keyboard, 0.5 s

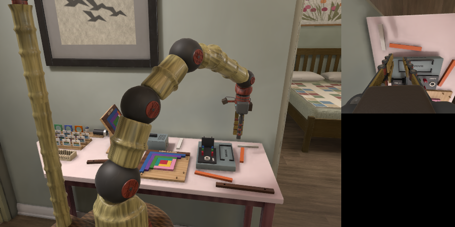R 330 485 1072, 0 100 8, -16 8 -98, 30. Base. Camera 596, 0 33 94, 100 1 0

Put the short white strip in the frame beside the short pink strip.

> d70 f38 w55 k3
